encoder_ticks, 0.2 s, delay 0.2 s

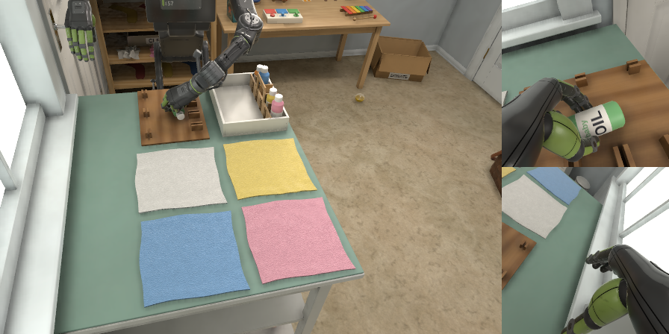R joints -16 147 9 108 119 -31 35, 500 -299 1062, 0 0 -100, 100 0 0, 96, tips 15 -12 123, 21 106 124, 4 106 125, -13 107 122, -28 104 102. L joints 76 6 -82 44 118 -72 -41, 522 -51 840, -41 -8 -91, -20 98 1, 36, tips 14 -21 124, 24 -73 125, 6 -72 125, -10 -42 56, -22 -41 51. Torso joints 361. Base. Camera 1691 -54 1682, -69 18 -70, 18 98 7
1865,3717,2154,3278,3399,1693,2448,96,15,-12,123,21,106,124,4,106,125,-13,107,122,-28,104,102,2916,2117,1116,2549,3391,1224,1577,36,14,-21,124,24,-73,125,6,-72,125,-10,-42,56,-22,-41,51,361,0,0,2048

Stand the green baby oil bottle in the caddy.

1866,3717,2154,3279,3399,1693,2448,96,15,-12,123,21,106,124,4,106,125,-13,107,122,-28,104,102,2944,2153,1110,2656,3355,1266,1637,21,16,-40,120,23,-64,124,6,-63,123,-11,-42,56,-21,-41,51,361,0,0,2048
